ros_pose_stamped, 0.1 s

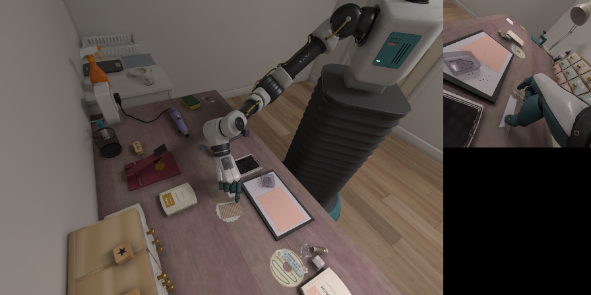R 535 -409 21, 10 8 -99, 76 64 13, 45, tips 16 8 126, 15 93 127, 6 44 69, -10 41 61, -22 40 55. Camera 930 -350 635, -68 -18 -71, -31 95 5
pose: {position: {x: 0.5354, y: -0.4093, z: 0.0207}, orientation: {x: 0.421, y: 0.904, z: 0.060, w: 0.030}}
gripper: {position: 0.0452}
thumb: {thumb_x: 0.0162, thumb_y: 0.0084, thumb_z: 0.1256}
index: {index_x: 0.0150, index_y: 0.0934, index_z: 0.1266}
middle: {middle_x: 0.0060, middle_y: 0.0437, middle_z: 0.0687}
ring: {ring_x: -0.0099, ring_y: 0.0410, ring_z: 0.0612}
little: {little_x: -0.0216, little_y: 0.0401, little_z: 0.0553}

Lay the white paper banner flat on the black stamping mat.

pose: {position: {x: 0.5256, y: -0.4192, z: 0.0159}, orientation: {x: 0.421, y: 0.904, z: 0.063, w: 0.029}}
gripper: {position: 0.0596}
thumb: {thumb_x: 0.0142, thumb_y: -0.0056, thumb_z: 0.1236}
index: {index_x: 0.0150, index_y: 0.0954, index_z: 0.1256}
middle: {middle_x: 0.0060, middle_y: 0.0437, middle_z: 0.0739}
ring: {ring_x: -0.0099, ring_y: 0.0409, ring_z: 0.0634}
little: {little_x: -0.0216, little_y: 0.0400, little_z: 0.0576}
